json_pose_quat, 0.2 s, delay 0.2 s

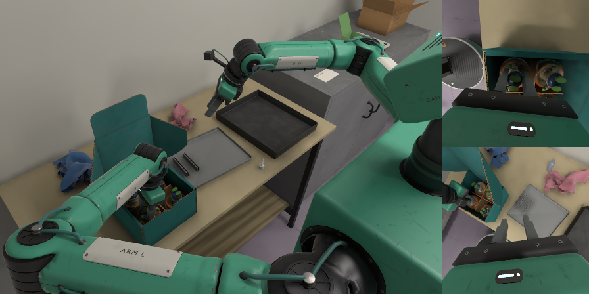R 641 -85 310, 34 33 -88, 65 -76 -3, 35. L 587 205 95, 1 15 -99, 100 -8 0, 30. Base. Camera 31 467 906, 52 -52 -68, -68 -74 4
{"right": {"position": [0.641, -0.085, 0.310], "rotation": [0.098, -0.910, -0.334, -0.223], "gripper": 0.035}, "left": {"position": [0.587, 0.205, 0.095], "rotation": [0.051, -0.734, -0.675, -0.053], "gripper": 0.030}, "base": [0.000, 0.000, 0.000]}

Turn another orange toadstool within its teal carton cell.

{"left": {"position": [0.589, 0.205, 0.095], "rotation": [0.045, -0.827, -0.557, -0.057], "gripper": 0.026}}
